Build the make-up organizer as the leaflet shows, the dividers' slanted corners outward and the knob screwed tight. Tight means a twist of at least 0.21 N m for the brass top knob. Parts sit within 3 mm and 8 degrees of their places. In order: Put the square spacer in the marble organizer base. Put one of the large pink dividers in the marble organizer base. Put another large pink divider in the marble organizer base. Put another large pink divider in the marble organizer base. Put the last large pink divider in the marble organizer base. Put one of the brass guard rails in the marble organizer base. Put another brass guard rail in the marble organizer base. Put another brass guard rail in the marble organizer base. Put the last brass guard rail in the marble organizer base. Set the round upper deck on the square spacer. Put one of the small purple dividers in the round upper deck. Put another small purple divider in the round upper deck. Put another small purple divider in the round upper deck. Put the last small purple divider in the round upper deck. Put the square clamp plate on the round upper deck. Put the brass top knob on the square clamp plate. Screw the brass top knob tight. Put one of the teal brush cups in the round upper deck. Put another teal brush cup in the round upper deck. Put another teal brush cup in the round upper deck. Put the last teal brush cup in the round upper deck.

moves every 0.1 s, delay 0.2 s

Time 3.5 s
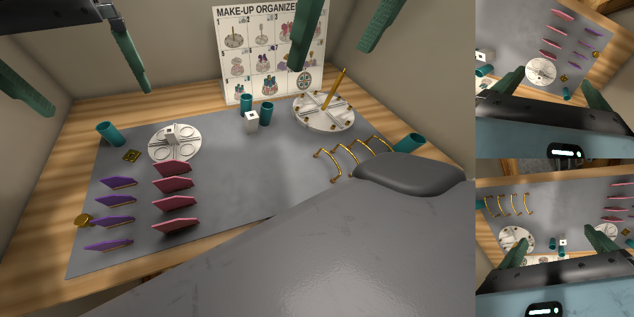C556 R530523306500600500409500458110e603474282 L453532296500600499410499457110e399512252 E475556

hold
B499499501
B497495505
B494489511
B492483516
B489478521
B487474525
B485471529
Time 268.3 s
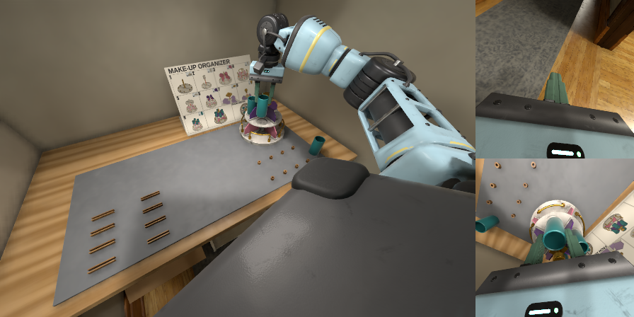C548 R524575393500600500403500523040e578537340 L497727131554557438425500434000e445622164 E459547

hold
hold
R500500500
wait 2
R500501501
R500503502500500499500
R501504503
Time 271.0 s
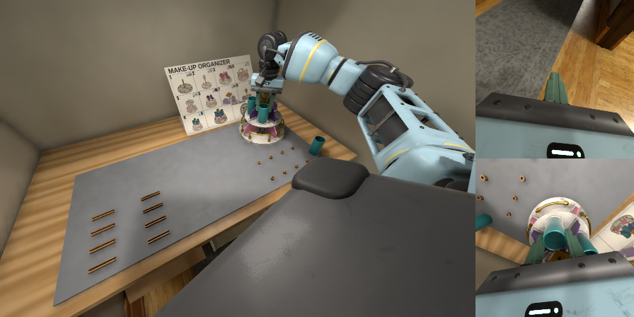C548 R525585394501600500402501522040e579540340 L497727131554557438425500434000e445622164 E459547

hold
R500495500
R500483500
R502468499500503500500
R508456496500511500500
R518460492500522500509
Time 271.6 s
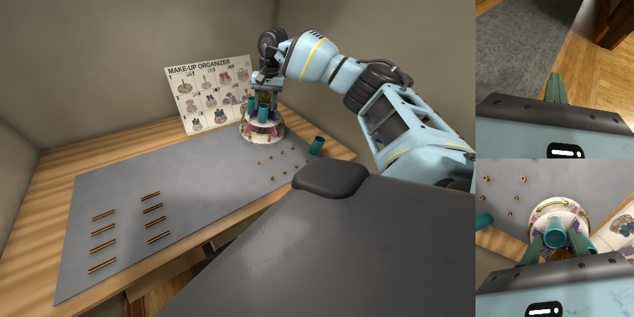C548 R525582394501600500402501522052e579539340 L497727131554557438425500434000e445622164 E459547

R530485488500535500500
R538510485499545500500
R542521484499550500500
R541521483500550500500
R539521483500549501500
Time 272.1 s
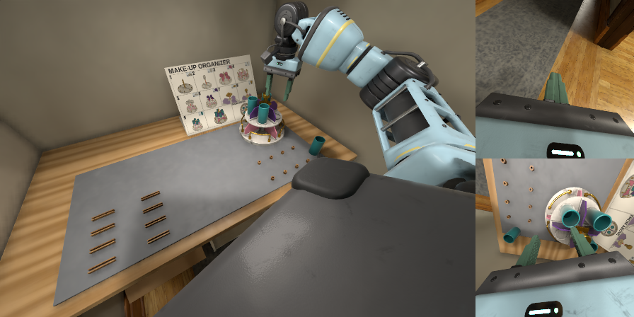C548 R537570389501600500425501566061e589537337 L497727131554557438425500434000e445622164 E459547

R540521483499550501500
R540521484499549500500
R540521484499550500500
R540521484500550500500
R539520484500548500500e528499471
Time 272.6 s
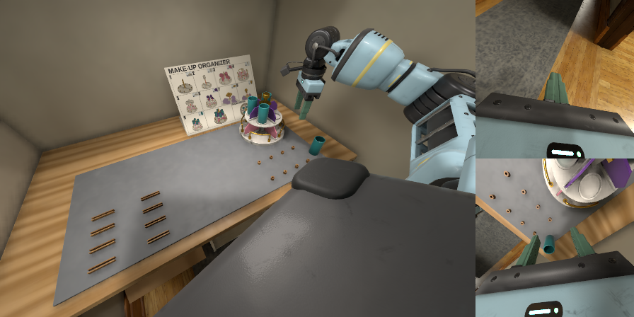C548 R559581380500600500508500600061e609540324 L497727131554557438425500434000e445622164 E459547

R536521485500544500500e523500474
R530521487500537500500e518501477
R521522491500526500500
R512520495499515500500
R504514499
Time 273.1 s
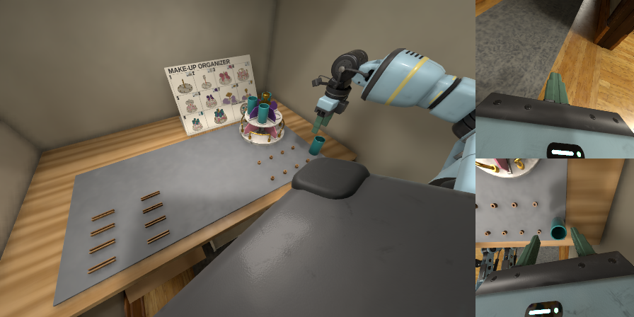C548 R579592372500600500580500560061e623539309 L497727131554557438425500434000e445622164 E459547

R501508500500501500500
R500504500
R500501500
hold
hold
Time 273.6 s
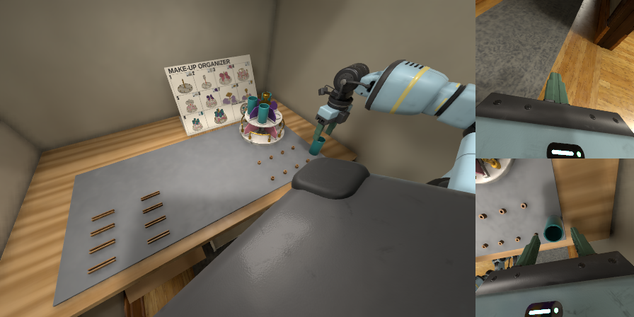C548 R582599371500600500587500549061e624539307 L497727131554557438425500434000e445622164 E459547

hold
R499509499
R499517497
R499518498
R500515499
R500509500
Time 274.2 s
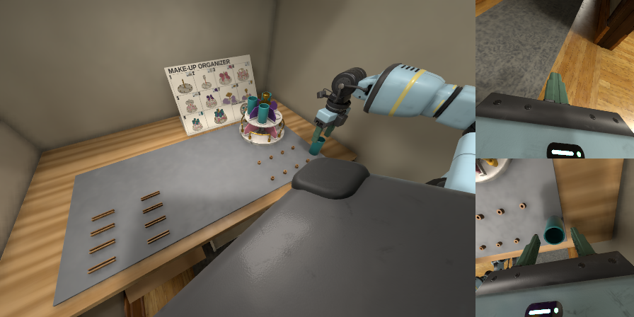C548 R581603370500600500587500549061e624539307 L497727131554557438425500434000e445622164 E459547

hold
hold
R500500500500500500460
R500500500500500500460
R500500500500500500460
R500500500500500500460
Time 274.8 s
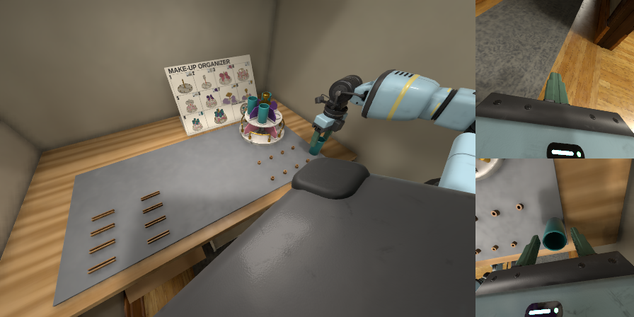C548 R582607370500600500587500549061e624539307 L497727131554557438425500434000e445622164 E459547

R500500500500500500490
R500500500500500500490
R500500500500500500490
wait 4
R500486500
R500470500500501500500
R498453501500503500500
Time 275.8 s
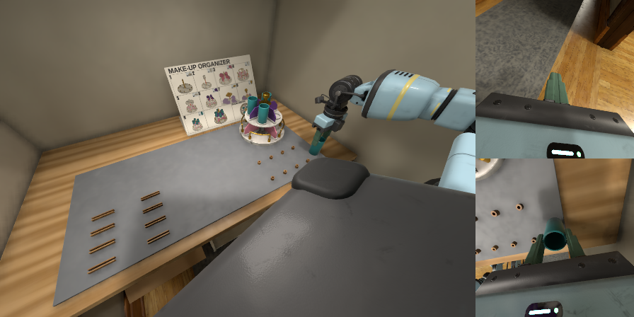C548 R582607370500600500587500549040e624539307 L497727131554557438425500434000e445622164 E459547

R495446504500508500500
R486455512500523500500
R477470520499539500500
R472484524499546500500
R471492525500547500500
